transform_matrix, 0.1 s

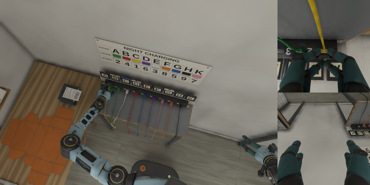R 390 -349 1230, 57 0 -82, 0 100 0, 112, tips 19 -66 131, 19 66 131, -19 66 131, -19 -66 131. L 582 492 908, 85 0 -52, 0 100 -1, 9, tips 19 13 130, 19 -12 130, -19 -3 130, -19 6 130. Base. Camera 150 156 2227, 32 9 -94, 27 -96 0
right matrix: -0.821 0.001 0.571 0.390 0.001 1.000 0.000 -0.349 -0.571 0.001 -0.821 1.230; gripper: 0.112; thumb: 0.019 -0.066 0.131; index: 0.019 0.066 0.131; middle: -0.019 0.066 0.131; ring: -0.019 -0.066 0.131
left matrix: -0.524 0.000 0.852 0.582 -0.007 1.000 -0.004 0.492 -0.852 -0.008 -0.524 0.908; gripper: 0.009; thumb: 0.019 0.013 0.130; index: 0.019 -0.012 0.130; middle: -0.019 -0.003 0.130; ring: -0.019 0.006 0.130
base: 0.000 0.000 0.000

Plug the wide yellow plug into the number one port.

right matrix: -0.821 0.001 0.571 0.390 0.001 1.000 0.001 -0.349 -0.571 0.001 -0.821 1.230
left matrix: -0.522 0.000 0.853 0.590 -0.006 1.000 -0.004 0.491 -0.853 -0.007 -0.522 0.909; gripper: 0.000; thumb: 0.019 -0.009 0.119; index: 0.019 0.022 0.107; middle: -0.019 0.028 0.105; ring: -0.019 -0.025 0.107
